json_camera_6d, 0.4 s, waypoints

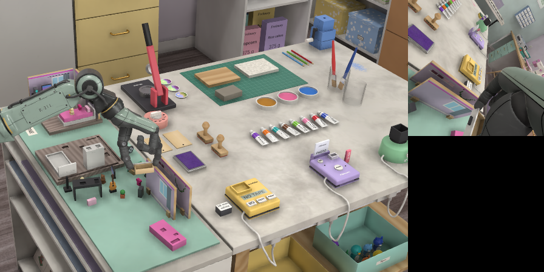R -167 70 1794, 6 97 25, 96 -12 25, 33, tips 19 21 148, 20 91 150, 8 54 76, -14 51 67. Camera 1951, 5 -85 -53
{"arm": {"position": [-0.167, 0.070, 1.794], "rotation": [-0.277, -0.225, 0.934, 0.959, -0.122, 0.255], "gripper": 0.033, "thumb": [0.019, 0.021, 0.148], "index": [0.020, 0.091, 0.150], "middle": [0.008, 0.054, 0.076], "ring": [-0.014, 0.051, 0.067]}}

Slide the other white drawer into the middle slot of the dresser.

{"arm": {"position": [-0.271, 0.000, 1.869], "rotation": [-0.425, -0.168, 0.890, 0.899, -0.198, 0.392], "gripper": 0.018, "thumb": [0.020, 0.029, 0.147], "index": [0.020, 0.085, 0.149], "middle": [0.008, 0.054, 0.076], "ring": [-0.014, 0.051, 0.067]}}
